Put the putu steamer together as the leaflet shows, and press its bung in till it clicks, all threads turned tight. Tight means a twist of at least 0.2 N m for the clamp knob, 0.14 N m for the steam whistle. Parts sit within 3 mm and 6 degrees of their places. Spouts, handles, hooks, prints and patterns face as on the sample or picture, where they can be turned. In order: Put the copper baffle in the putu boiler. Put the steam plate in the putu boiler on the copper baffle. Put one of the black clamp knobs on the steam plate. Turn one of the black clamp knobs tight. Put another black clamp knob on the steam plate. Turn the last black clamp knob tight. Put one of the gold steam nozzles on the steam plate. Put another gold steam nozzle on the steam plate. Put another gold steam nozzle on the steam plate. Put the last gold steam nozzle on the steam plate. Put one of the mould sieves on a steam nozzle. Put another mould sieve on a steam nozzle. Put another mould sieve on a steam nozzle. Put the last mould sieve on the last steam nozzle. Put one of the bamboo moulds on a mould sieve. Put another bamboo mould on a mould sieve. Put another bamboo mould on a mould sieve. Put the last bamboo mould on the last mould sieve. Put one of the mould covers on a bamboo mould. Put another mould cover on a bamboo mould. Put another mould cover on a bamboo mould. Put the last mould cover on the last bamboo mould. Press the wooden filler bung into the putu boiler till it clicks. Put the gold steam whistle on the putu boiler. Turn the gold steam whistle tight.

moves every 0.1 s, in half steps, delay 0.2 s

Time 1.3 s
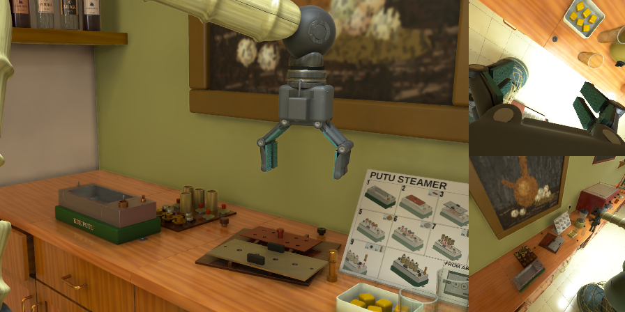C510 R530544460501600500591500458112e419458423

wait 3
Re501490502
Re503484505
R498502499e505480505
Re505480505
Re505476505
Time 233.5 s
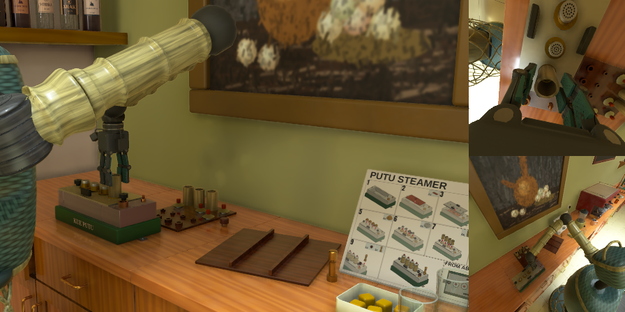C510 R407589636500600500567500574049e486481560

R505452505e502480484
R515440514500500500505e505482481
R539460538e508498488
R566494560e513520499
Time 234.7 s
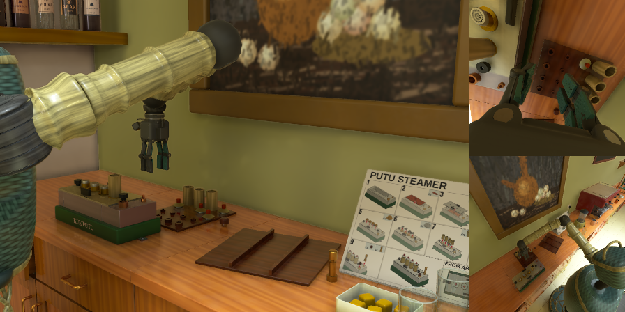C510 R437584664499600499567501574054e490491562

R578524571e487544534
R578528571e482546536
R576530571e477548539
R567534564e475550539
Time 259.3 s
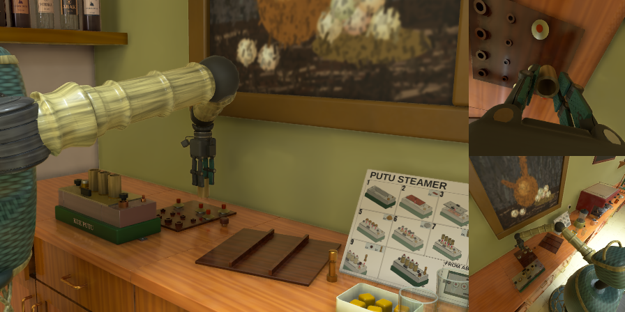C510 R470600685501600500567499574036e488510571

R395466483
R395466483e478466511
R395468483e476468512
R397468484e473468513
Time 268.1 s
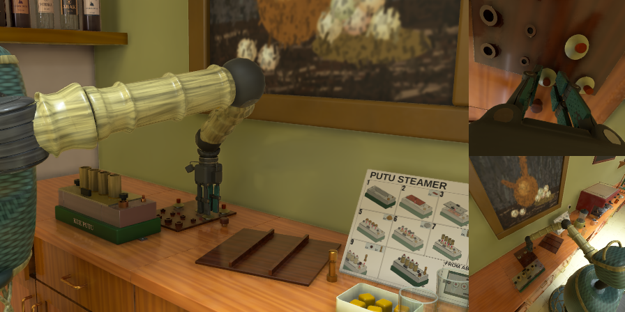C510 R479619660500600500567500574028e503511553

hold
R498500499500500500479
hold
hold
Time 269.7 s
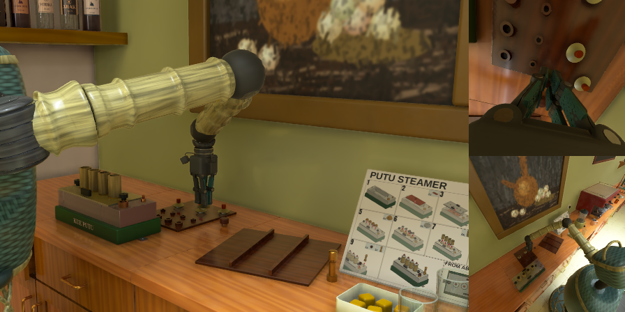C510 R473609658500600500567500574008e503507551

R406444478e482454503
R406444478e482456505
R406444478e479456509
R406444478e475454510
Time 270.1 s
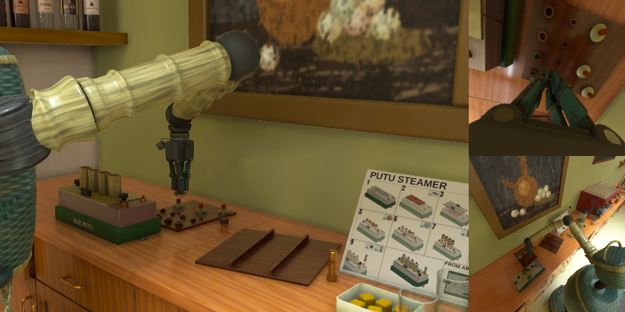C510 R454597653500600500568500574008e500496551

R407446476e475458510
R406444478e472458511
R408444479e469458514
R406444478e467458516
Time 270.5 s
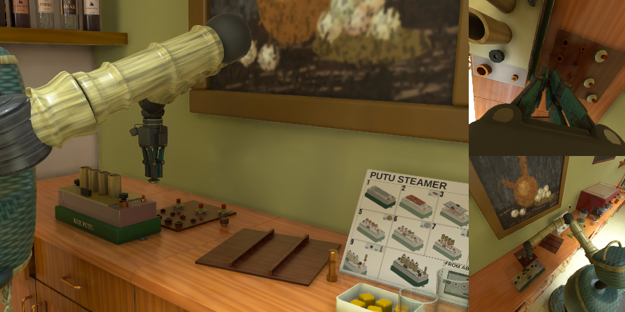C510 R434585647500600500568499574008e495486552

R408444479e465458515
R411446477e465462515
R419452479e467466516
R438474485e473478515
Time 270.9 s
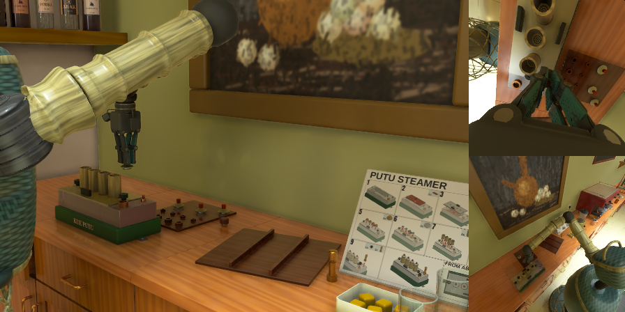C510 R413573642500600500568499574008e488476555

R461498491e484494514
R482514497e492506512
R496518499e500508506
R500516500e501508504
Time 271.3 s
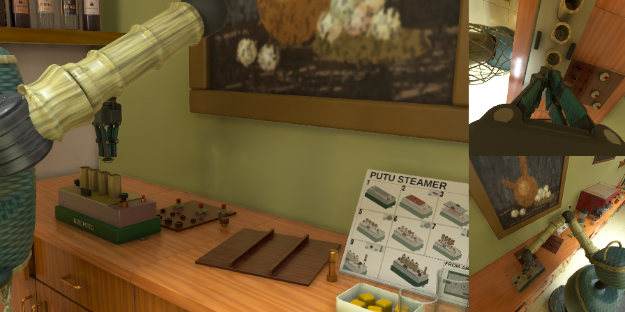C510 R401569639500600500567500574008e482471558

R500510500e501506504
R500508500e499504504
R500506500e499504502
Re499504502
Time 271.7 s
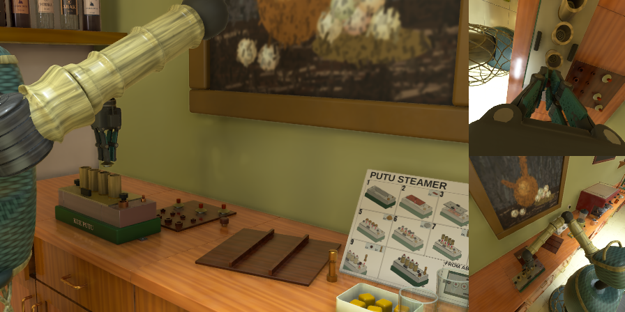C510 R401572639500600500568500574008e482472559

R500500500
hold
hold
R510504494
R522510487
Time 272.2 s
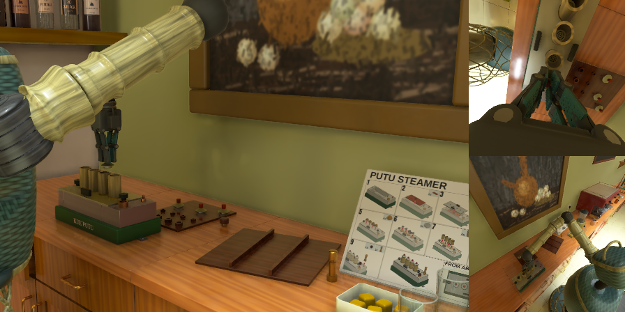C510 R402572639500600500567500574008e482473560

R527516485
R525520486
R515520492e512512495
R505518497e505512504
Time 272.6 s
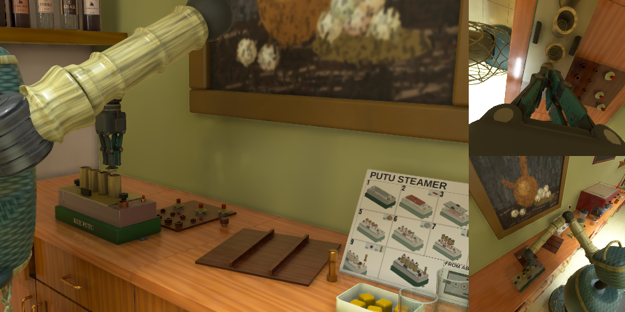C510 R405575637500600500568500574008e484473557

R500516500e500510506
R498514499e498508508
R498510499e498504506
Re499502502
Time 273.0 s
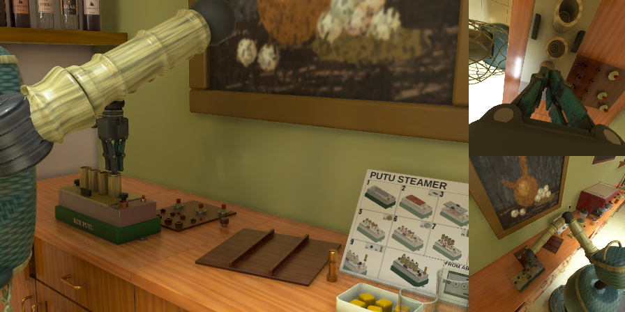C510 R407579636500600500567500574008e486475557

hold
hold
R500500500
hold
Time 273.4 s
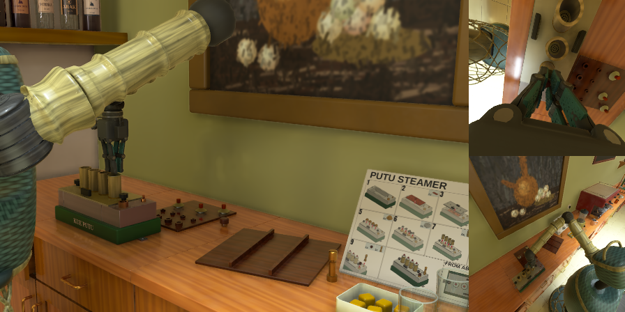C510 R407580636500600500567500574008e486476557

hold
hold
R500500500500500500515
hold
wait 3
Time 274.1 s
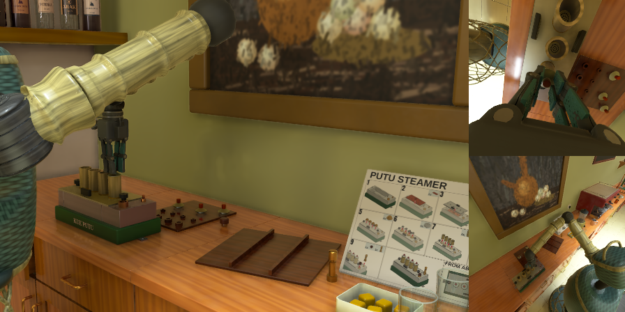C510 R407580636500600500567500574024e486476557

hold
R500488500
R499474502
R507456510
R518448524500500500505e501488490
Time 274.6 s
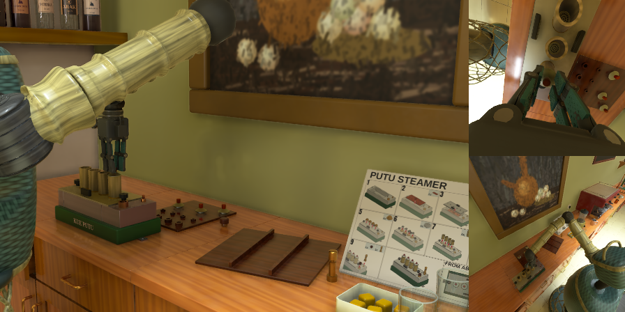C510 R407578636500600500567500574024e486475557

R537480548e505512504
R554526569e503538526
R561552579e502552536
R559556579e500554537
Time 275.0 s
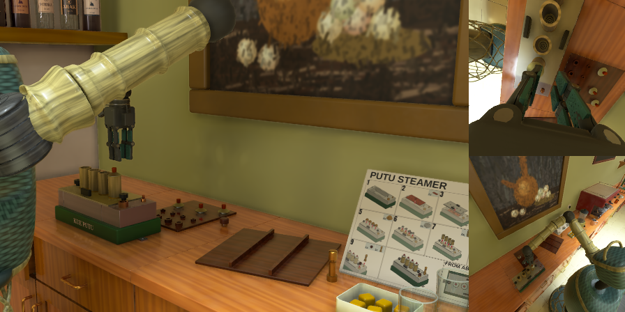C510 R413572643500600500568500574029e486474556

R558556576e498556537
R558556574e494554538
R560556577e492554537
R560558577e489556539
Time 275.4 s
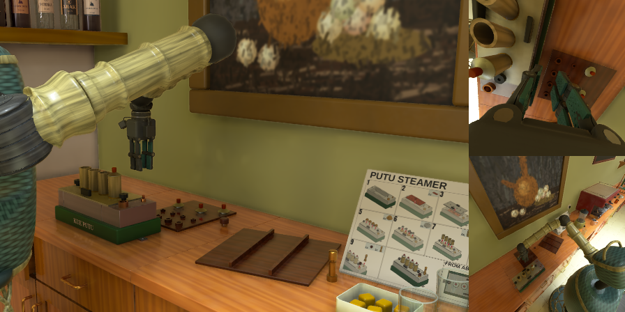C510 R426584661499600499568501574029e486486563

R560558577e487560540
R560556577e482560541
R558556574e478560544
R553554571e476562541
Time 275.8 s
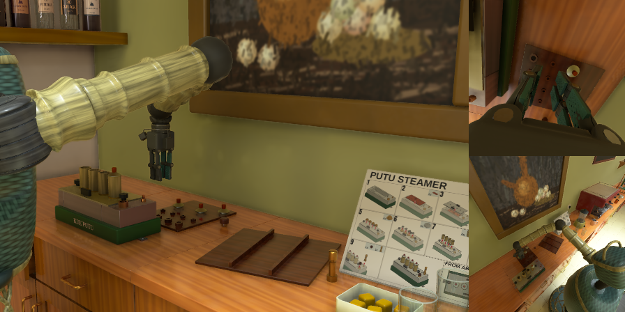C510 R437594676499600499568501574029e484499572

R541550555e478552533
R526544534e485542523
R512534516e492526512
R503526505e495516509
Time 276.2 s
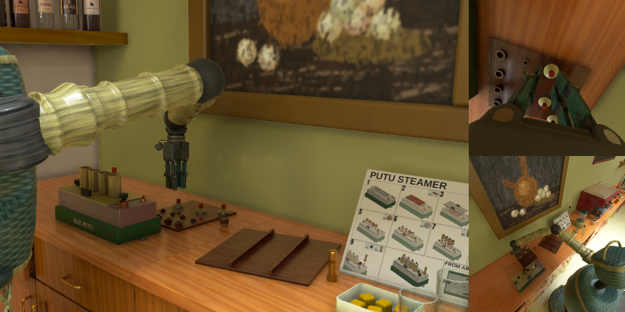C510 R449607691499600499567501574029e479512580

R499516502e499508502
R498512499501500498500e499508502
R498508499
R498506499
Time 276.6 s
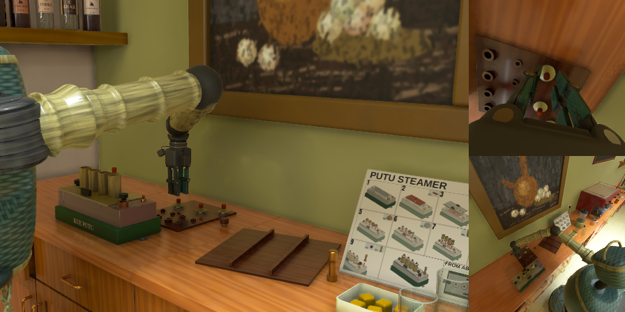C510 R450612693500600500567500574029e478516582

hold
hold
hold
R502508499
R502516499
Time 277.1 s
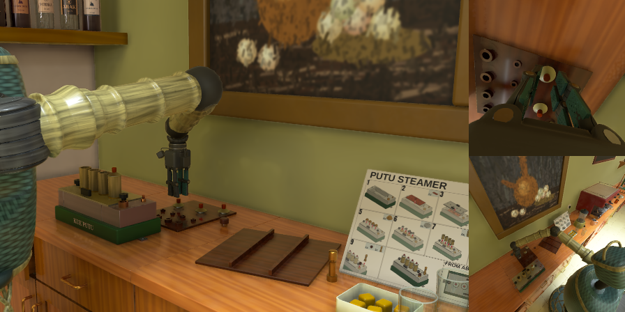C510 R450613693500600500567500574029e478517582

R501522498
R500524500
R500522500
R500518500
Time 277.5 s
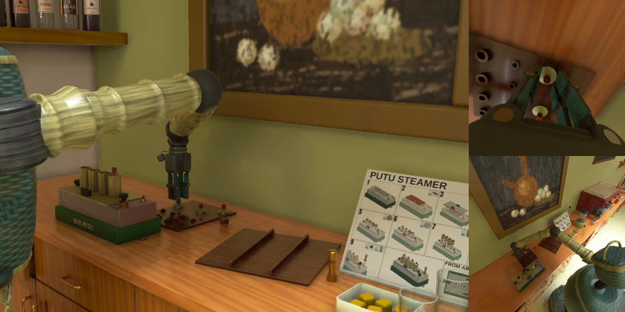C510 R450617692500600500567500574029e478518582

R500510500
hold
hold
R500500500500500500478
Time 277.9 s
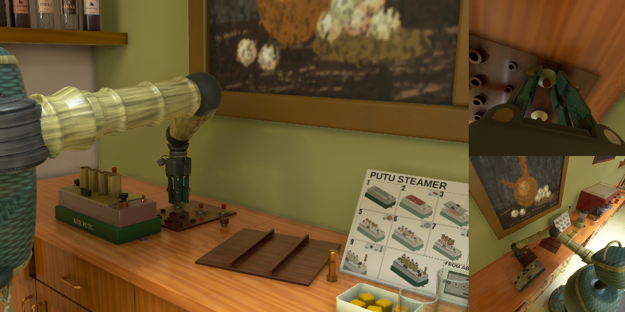C510 R450620692500600500567500574029e477520583

R500500500
hold
hold
hold
hold
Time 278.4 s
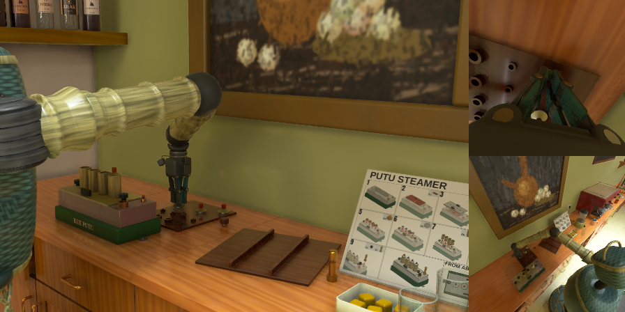C510 R450620693500600500567500574009e477520583

hold
hold
R498486499
R497472497
R488456490e510474486
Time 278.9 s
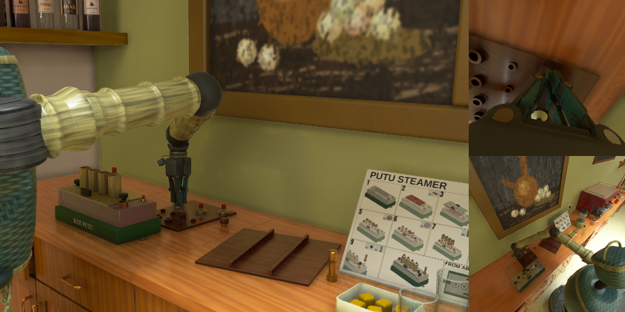C510 R450620692500600500567500574009e477520583

R474444480e514464481
R455438467e512448478
R434440455e508440479
R427440451e506440479
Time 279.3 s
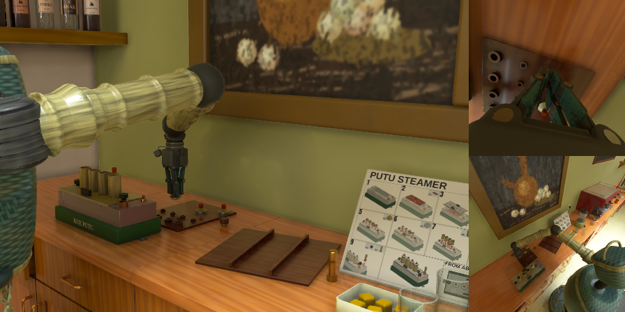C510 R447610689500600500568500574009e479515581

R427442449e503444480
R428444447e499444481
R426442446e497446482
R425440448e494446484
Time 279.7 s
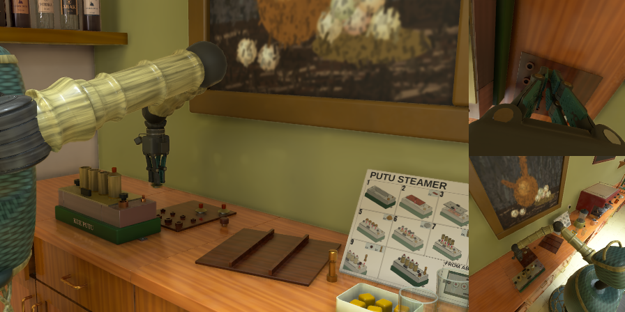C510 R431597678501600500568499574009e481501576

R427442449e492448485
R427444449e490450485
R425442448e487452486
R425442448e485452487
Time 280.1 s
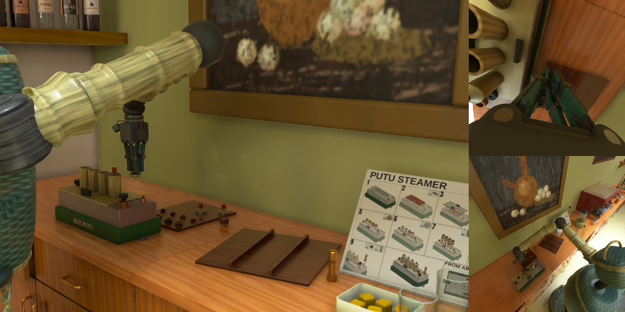C510 R415585666501600500567499574009e479489572

R427442449e482452489
R430446452e482456489
R436454455e482462491
R455478469
